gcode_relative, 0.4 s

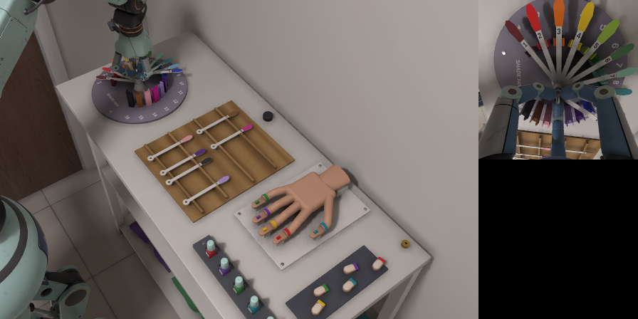R 481 302 855, -4 3 -100, 94 -34 -4, 10, tips 0 -13 133, 11 6 133, -12 6 133. Base. Camera 78 -766 1829, 37 52 -77, 82 -57 0

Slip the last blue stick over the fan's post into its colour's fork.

G91 G1 X-0.1 Y-0.1 Z-6.4 A0.0 B0.0 C0.5 S0.0
